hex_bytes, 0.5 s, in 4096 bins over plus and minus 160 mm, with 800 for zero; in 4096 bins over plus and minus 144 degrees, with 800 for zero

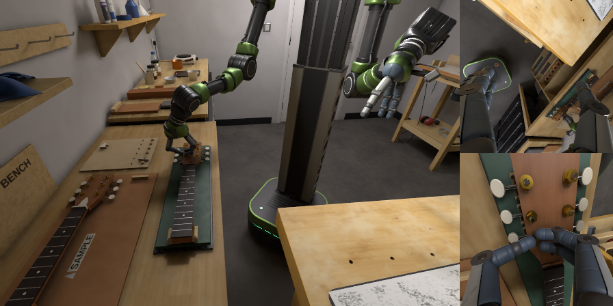R -190 506 747, 15 99 1, 99 -15 4, 1, tips 0 -10 129, 12 7 130, -12 11 131. L 397 258 573, -24 96 -17, -78 -29 -56, 126, tips 0 75 145, 12 -74 147, -12 -74 147. Base. Camera 557, -1 56 83, 100 2 0

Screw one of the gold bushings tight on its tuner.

7D484280F7FE794B0DFF28008297E68007DF7F08007D77E8800800800800800800000800800800800800800800800800800800800
